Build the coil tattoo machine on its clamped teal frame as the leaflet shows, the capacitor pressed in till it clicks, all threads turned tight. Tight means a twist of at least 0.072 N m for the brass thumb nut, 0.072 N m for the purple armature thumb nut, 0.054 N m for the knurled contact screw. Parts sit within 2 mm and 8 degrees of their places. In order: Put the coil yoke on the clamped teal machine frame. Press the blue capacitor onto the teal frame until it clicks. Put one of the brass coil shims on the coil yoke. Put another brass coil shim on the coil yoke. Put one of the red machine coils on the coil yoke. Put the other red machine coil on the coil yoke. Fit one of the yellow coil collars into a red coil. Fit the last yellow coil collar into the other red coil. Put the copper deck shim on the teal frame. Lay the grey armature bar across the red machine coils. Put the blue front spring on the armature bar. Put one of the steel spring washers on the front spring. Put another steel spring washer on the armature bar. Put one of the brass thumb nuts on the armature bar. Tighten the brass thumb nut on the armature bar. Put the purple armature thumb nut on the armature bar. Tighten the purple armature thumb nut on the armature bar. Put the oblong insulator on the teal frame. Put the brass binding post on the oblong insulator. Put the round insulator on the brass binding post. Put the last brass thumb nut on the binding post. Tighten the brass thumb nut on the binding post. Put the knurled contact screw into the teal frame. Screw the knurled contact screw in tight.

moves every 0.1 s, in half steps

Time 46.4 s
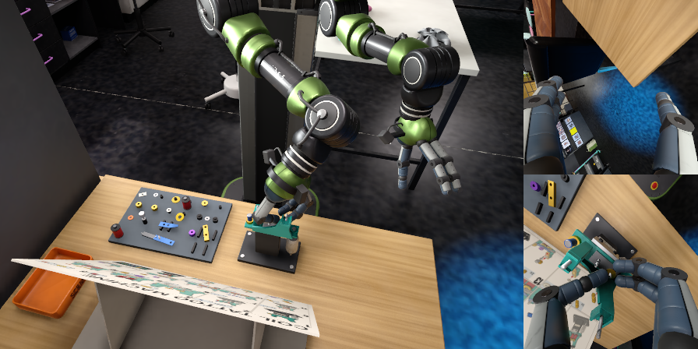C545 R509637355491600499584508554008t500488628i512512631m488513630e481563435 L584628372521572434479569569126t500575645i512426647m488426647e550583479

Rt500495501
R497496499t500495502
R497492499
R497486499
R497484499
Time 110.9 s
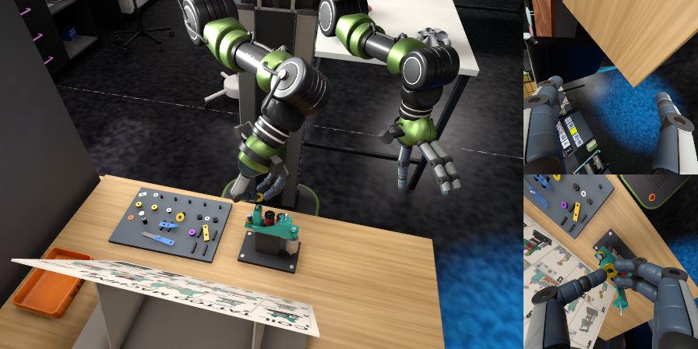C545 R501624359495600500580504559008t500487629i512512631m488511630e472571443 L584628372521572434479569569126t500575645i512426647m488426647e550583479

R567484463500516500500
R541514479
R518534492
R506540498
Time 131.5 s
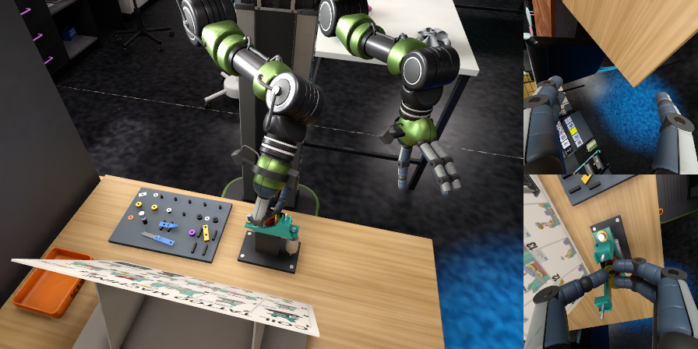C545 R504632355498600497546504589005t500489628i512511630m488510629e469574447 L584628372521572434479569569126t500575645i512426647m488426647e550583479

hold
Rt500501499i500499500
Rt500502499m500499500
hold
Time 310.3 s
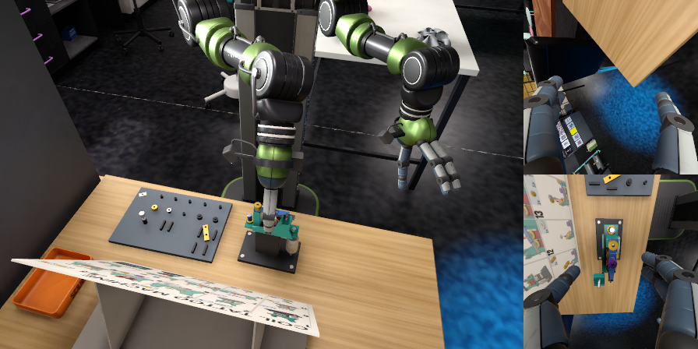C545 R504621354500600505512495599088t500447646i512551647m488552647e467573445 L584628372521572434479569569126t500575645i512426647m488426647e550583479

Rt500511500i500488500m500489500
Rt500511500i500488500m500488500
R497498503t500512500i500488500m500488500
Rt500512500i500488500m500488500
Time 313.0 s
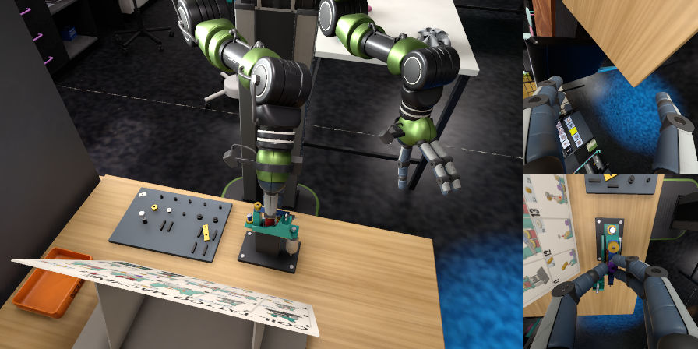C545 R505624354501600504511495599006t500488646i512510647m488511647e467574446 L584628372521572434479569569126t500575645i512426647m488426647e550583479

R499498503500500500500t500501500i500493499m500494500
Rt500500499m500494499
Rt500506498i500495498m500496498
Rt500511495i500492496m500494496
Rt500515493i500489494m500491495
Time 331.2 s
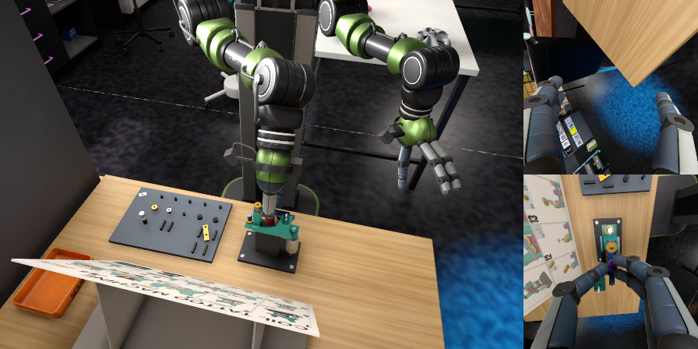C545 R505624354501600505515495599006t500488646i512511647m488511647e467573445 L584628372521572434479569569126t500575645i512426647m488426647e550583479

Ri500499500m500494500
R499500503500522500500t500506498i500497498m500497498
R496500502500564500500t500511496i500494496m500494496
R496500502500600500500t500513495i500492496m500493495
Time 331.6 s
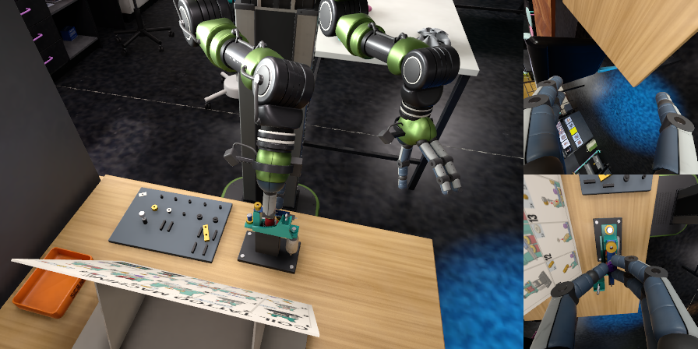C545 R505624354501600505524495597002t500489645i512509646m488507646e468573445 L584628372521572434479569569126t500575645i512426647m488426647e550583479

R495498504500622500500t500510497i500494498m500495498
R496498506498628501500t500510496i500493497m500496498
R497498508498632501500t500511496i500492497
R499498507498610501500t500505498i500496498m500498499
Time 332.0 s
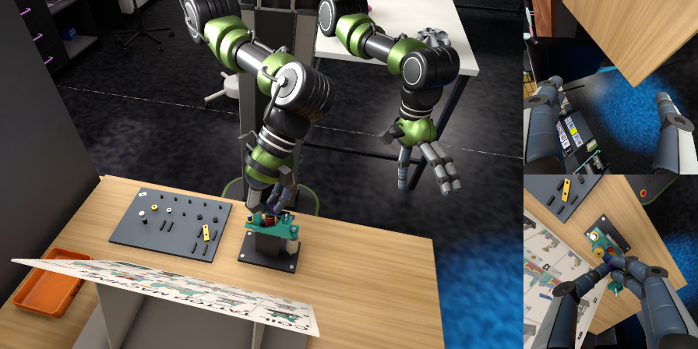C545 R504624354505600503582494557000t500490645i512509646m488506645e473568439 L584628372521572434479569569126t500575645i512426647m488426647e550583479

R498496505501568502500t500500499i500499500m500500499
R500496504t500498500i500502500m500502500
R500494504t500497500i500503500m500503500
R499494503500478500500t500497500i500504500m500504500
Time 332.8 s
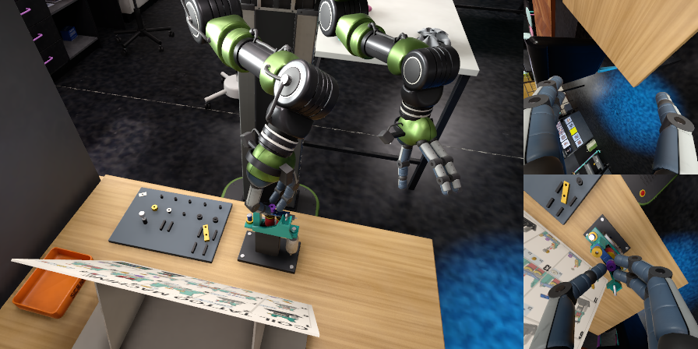C545 R504624355504600504571494570010t500485645i512514646m488510645e472569440 L584628372521572434479569569126t500575645i512426647m488426647e550583479

R500500500498368501500i500496500
R499502498497392499500t500499500i500495500
R497502499497434499500i500494500m500494500
Rt500504499i500498499m500498499
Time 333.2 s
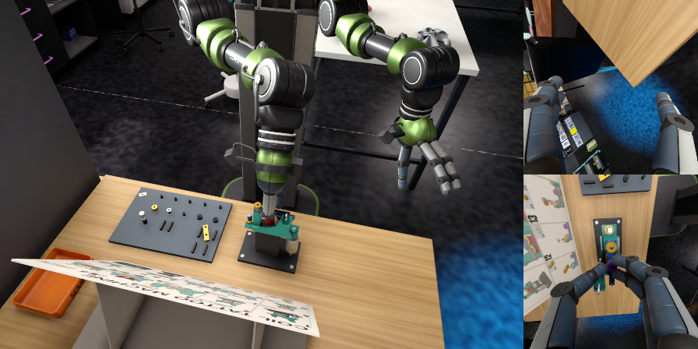C545 R505624354501600505515495599007t500486645i512511647m488509647e467573445 L584628372521572434479569569126t500575645i512426647m488426647e550583479

Rt500510497i500495497m500494497
R496500502500522500500t500514495i500491495m500491495
R497500503500562500500t500513494i500489495m500490495
R495500504500600500500
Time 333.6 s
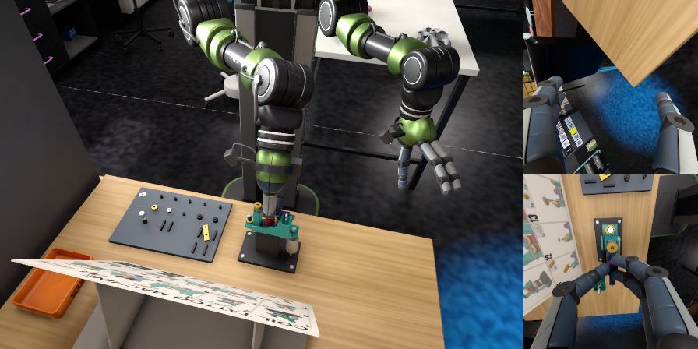C545 R504624354501600505523495597000t500490645i512510646m488506646e468573445 L584628372521572434479569569126t500575645i512426647m488426647e550583479

R496498506500622500500m500492497
R497498508500630500500m500499500
R497498508500632500500m500502501
R499498507498610501500t500506498i500495498m500501501
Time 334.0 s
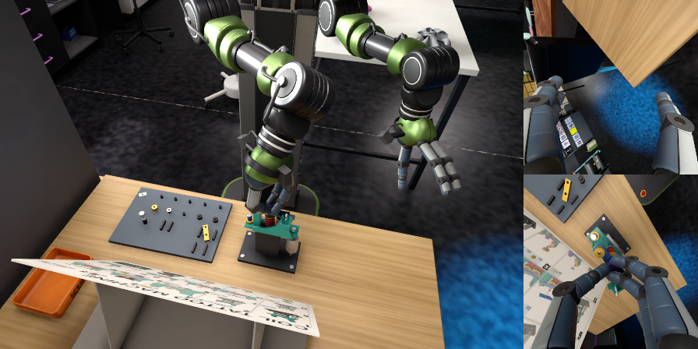C545 R504624354505600503581494558000t500491644i512509646m488500644e473568439 L584628372521572434479569569126t500575645i512426647m488426647e550583479

R500498506499570503500t500499500i500499500m500500499
R500496506t500498500i500501500m500501500
R500494504t500497500i500503500m500503500
R500494504502478499500t500497500i500504500m500505501
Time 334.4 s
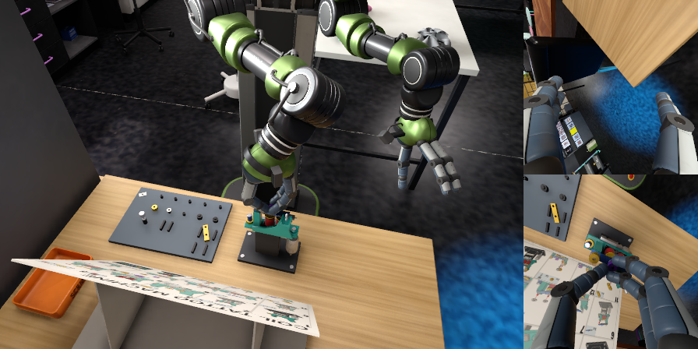C545 R504624354505600501595495531000t500488645i512511646m488500643e475565435 L584628372521572434479569569126t500575645i512426647m488426647e550583479

R501496502502436499500m500506501
R501498502500400500500m500505501
R498498501500378500500m500504501
R498500501498370501500t500503501i500495500m500503504
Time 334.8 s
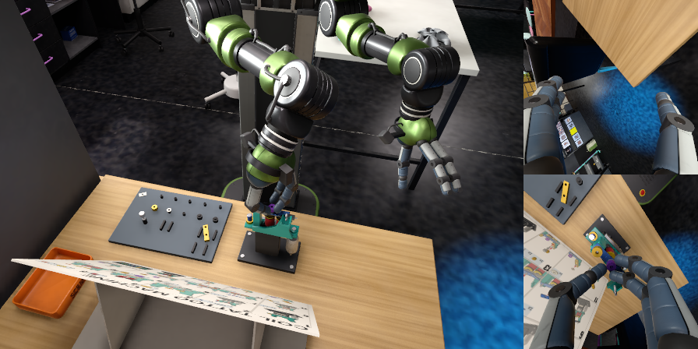C545 R504624354504600504577494563006t500486645i512514646m488504643e472569440 L584628372521572434479569569126t500575645i512426647m488426647e550583479

R500500500498368501500t500499501
R500502500497392499500m500500502
R500502500497434499500i500495500m500498501
R498502501497470499500t500504499i500498499m500499500
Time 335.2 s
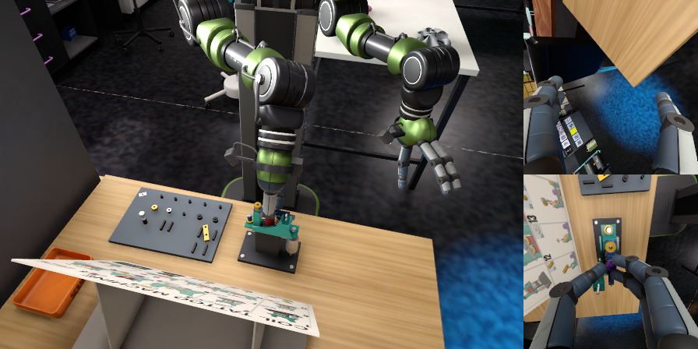C545 R505624354501600505515494599006t500485646i512510647m488506647e467573445 L584628372521572434479569569126t500575645i512426647m488426647e550583479

Rt500509497i500494498m500495498
Rt500513495i500491496m500492496
Rt500512494i500490495m500491495
Rt500508497i500491496m500494497
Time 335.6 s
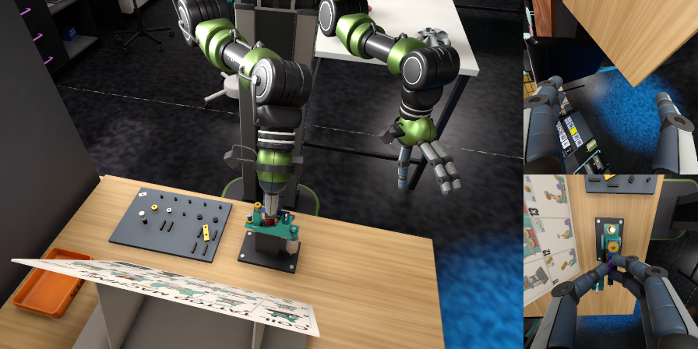C545 R505624354501600505511495599000t500489644i512510647m488504645e467574446 L584628372521572434479569569126t500575645i512426647m488426647e550583479

Rm500496498
Rt500507497i500490496m500501501
Rt500506498i500491497m500503502
R497498503500508500500
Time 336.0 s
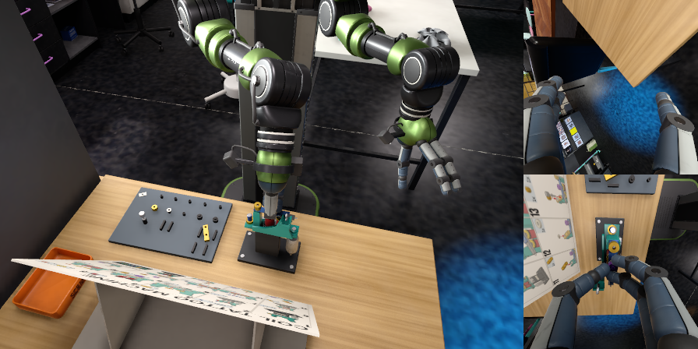C545 R505624354501600505511495599000t500490644i512510647m488500644e467574446 L584628372521572434479569569126t500575645i512426647m488426647e550583479

R497498503500544500500t500507497i500490496m500502501
R495500504500582500500t500509496i500488495m500501501
R496500506500614500500t500510495m500500501
R496500506500626500500
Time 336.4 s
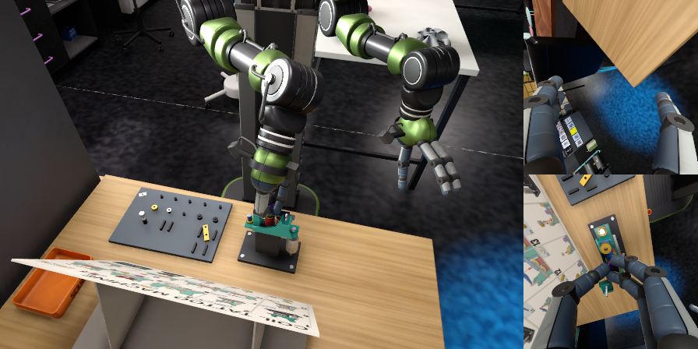C545 R504624354503600504554494584000t500490644i512509646m488499644e470572443 L584628372521572434479569569126t500575645i512426647m488426647e550583479

R496500506500632500500
R497498508500626500500t500508497i500492496m500501500
R499498507499590503500t500503499i500497499
Rt500499500i500501500
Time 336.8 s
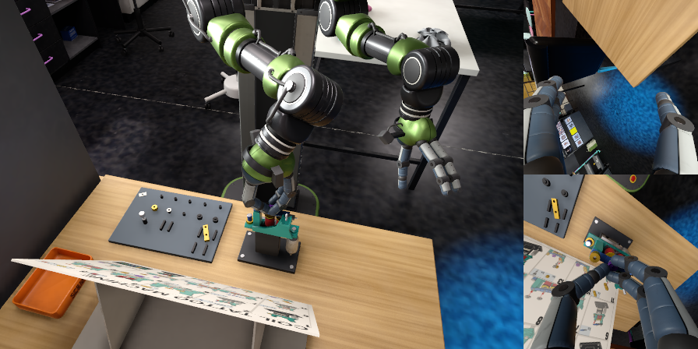C545 R504624354505600501594495535000t500490644i512509647m488499644e474566436 L584628372521572434479569569126t500575645i512426647m488426647e550583479

R500496504501516502500t500498500i500502500m500503500
R500494504500496500500t500497500i500503500m500504501
R499494503502458499500t500496500i500504500m500506501
R501496502500418500500i500504500
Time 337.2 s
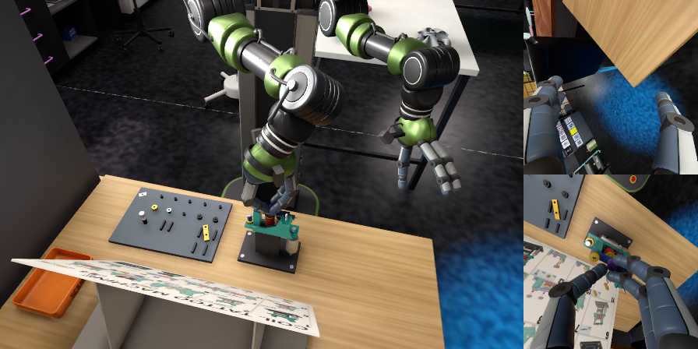C545 R504624354505600501593495537003t500487645i512512647m488501643e475566436 L584628372521572434479569569126t500575645i512426647m488426647e550583479

R501498502500388500500t500499500m500506501
R500500500500374500500t500502501i500495500m500503504
R498500501498368501500t500503501i500495500
R499502498498374501500t500503501i500495500
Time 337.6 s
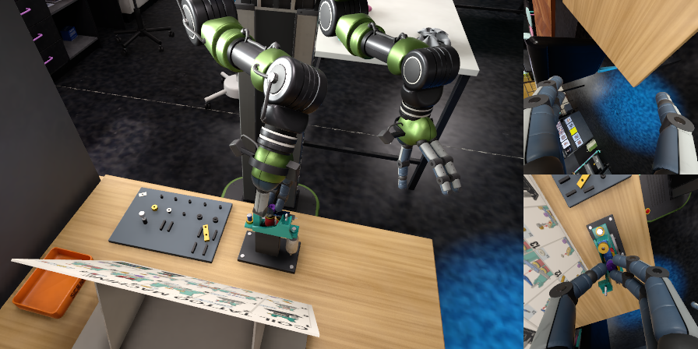C545 R505624355503600506549494587005t500486645i512511647m488505646e470571443 L584628372521572434479569569126t500575645i512426647m488426647e550583479

R497502499496410500500t500498500i500494500m500499500
Rt500501500i500499500
R498500501497482499500t500506498i500495498m500496498
R496500502499502498500t500511496i500492496m500493497
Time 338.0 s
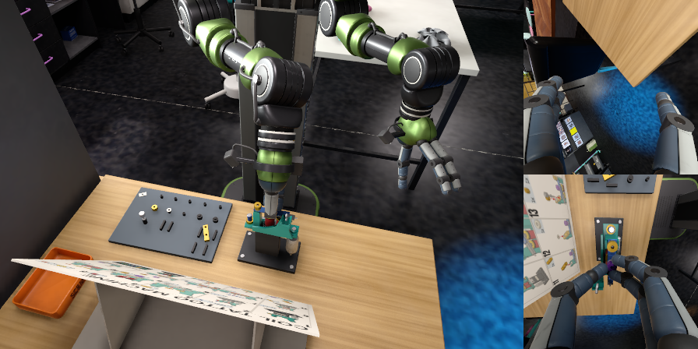C545 R505624354500600505512495599001t500488645i512510647m488503646e467574446 L584628372521572434479569569126t500575645i512426647m488426647e550583479

R496500502500540500500t500513494i500489495m500491496
R494500502500582500500t500508497i500493497m500495498
R495500504500614500500t500508497i500492497m500497499
R496498506500628500500i500491496m500498499
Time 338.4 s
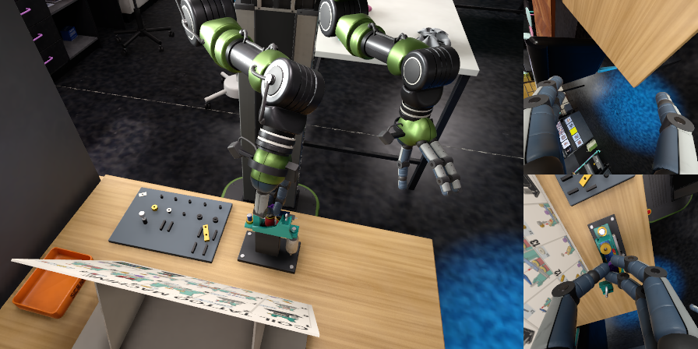C545 R504624354503600505555494584000t500490645i512509646m488497644e470572443 L584628372521572434479569569126t500575645i512426647m488426647e550583479

R496498506498630501500t500510496i500490496m500497499
R496498506498624501500t500508497i500493497m500498499
R498498505499588503500t500503499i500498499m500499500
R500496504501548502500t500499500i500501500m500502500
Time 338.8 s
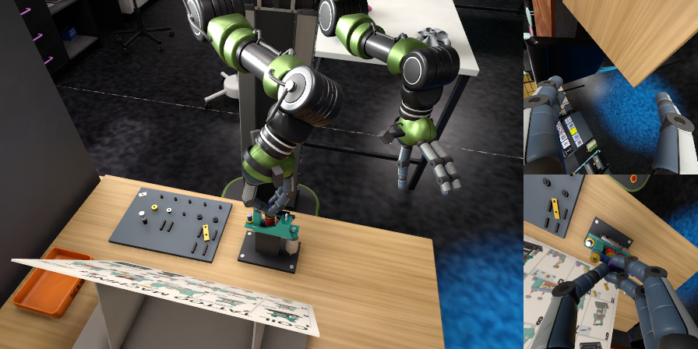C545 R504624355505600501594495535000t500490645i512509646m488496643e475566436 L584628372521572434479569569126t500575645i512426647m488426647e550583479

Rt500498500i500502500m500503500
R499494503500496500500t500497500i500503500m500505500
R501494502500458500500t500496500i500505500m500506501
R501496502500418500500i500505500m500514503
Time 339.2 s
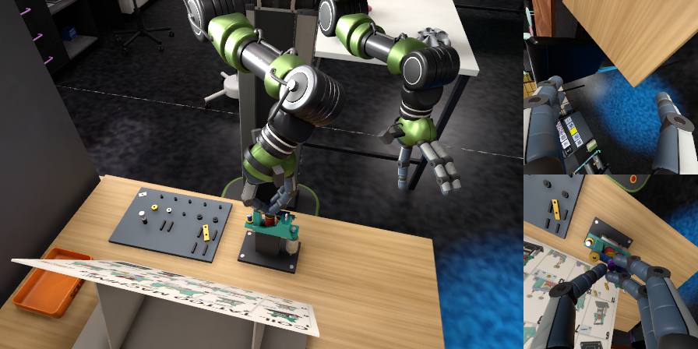C545 R504624354505600502590495542004t500486645i512513647m488500643e475566436 L584628372521572434479569569126t500575645i512426647m488426647e550583479

R501498502500386500500i500504500m500517504
R500498500500374500500t500503501i500496500m500504504
R498500501498368501500i500495500m500500502
R499500498498376501500t500504500
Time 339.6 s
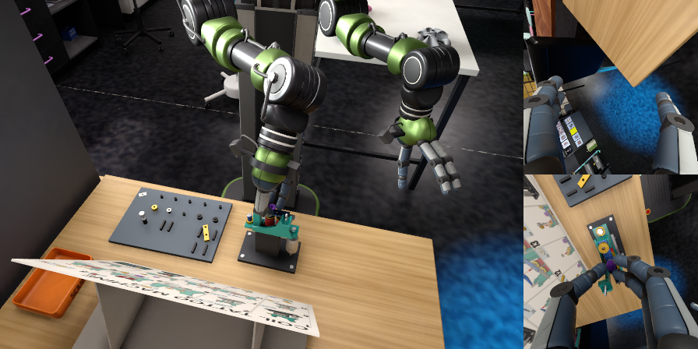C545 R505624355503600505548494587008t500486646i512512647m488509647e470571443 L584628372521572434479569569126t500575645i512426647m488426647e550583479

R497502499497412499500t500499500i500495500m500495500
R498502501497454499500i500495500m500499500
Rt500503499i500498499m500498499
R498500501499504498500t500509497i500495497m500495497
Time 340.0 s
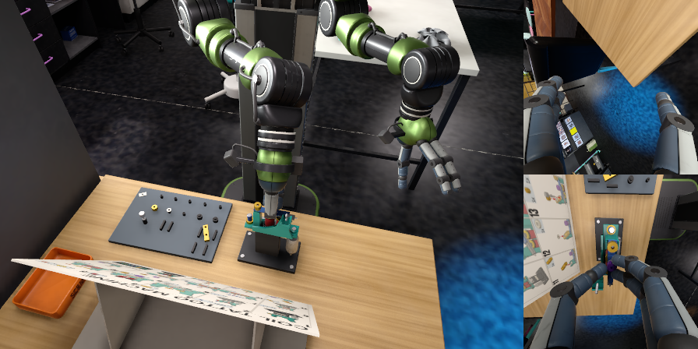C545 R505624354500600505511495599006t500486646i512510647m488507647e467574446 L584628372521572434479569569126t500575645i512426647m488426647e550583479

R496500502499542498500t500514495i500491496m500491496
R494500502500582500500t500511495
R495500504500614500500t500508497i500493497m500494497
R496498506500628500500t500508496i500492497
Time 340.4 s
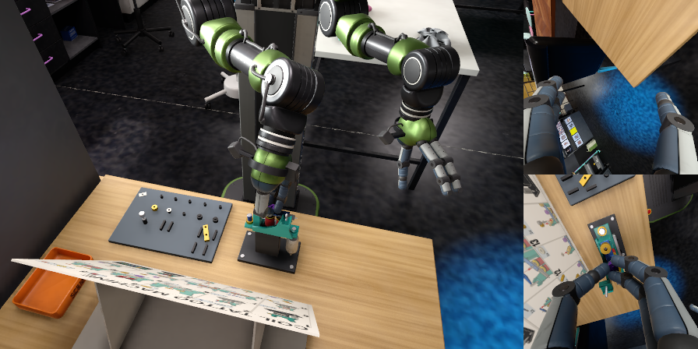C545 R504624354503600504555494584000t500490645i512509646m488502645e470572443 L584628372521572434479569569126t500575645i512426647m488426647e550583479

R496498506500632500500t500509496i500491496
R496498506500624500500t500508496i500493497m500498499
R498498505501588502500t500503499i500498499m500499500
Rt500499500i500501500m500501500
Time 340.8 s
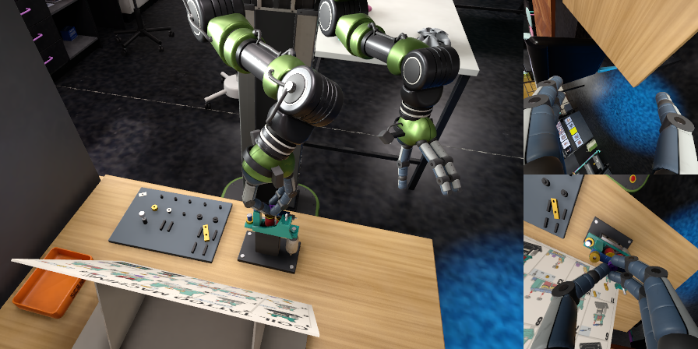C545 R504624354506600501594494534000t500490645i512510646m488502644e475566436 L584628372521572434479569569126t500575645i512426647m488426647e550583479

R500496504501516502500t500498500i500502500m500503500
R500494504500496500500t500497500i500503500m500504500
R499494503500458500500t500496500i500504500m500506501
R499494503500418500500i500504500
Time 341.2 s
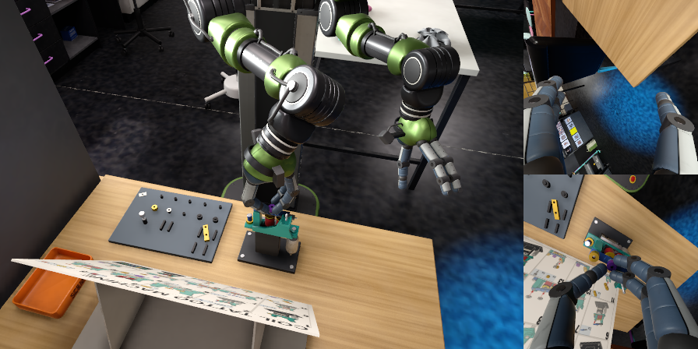C545 R504624354505600502590495542007t500486645i512513646m488506644e475566436 L584628372521572434479569569126t500575645i512426647m488426647e550583479

R499498503500386500500t500499500i500502500m500505501
R500498500498374501500t500503500i500496500m500501502
R500500500498370501500t500504501m500504502
R499502498498376501500
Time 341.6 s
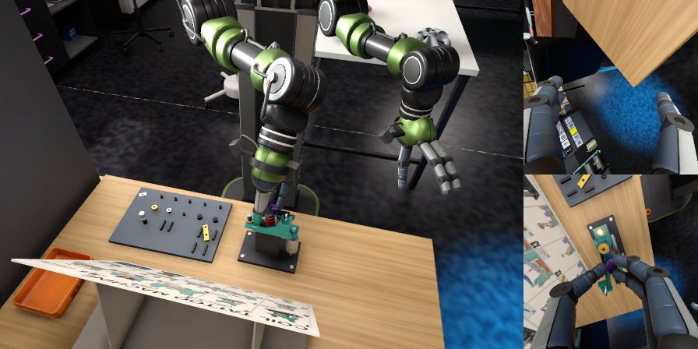C545 R505624355502600505548494587007t500487645i512512647m488509646e470571443 L584628372521572434479569569126t500575645i512426647m488426647e550583479

R499502498497412499500t500498500i500495500
R500502500497452499500i500495500
Rt500505498i500498499m500497499
R499500503499504498500t500510497i500495497m500493498
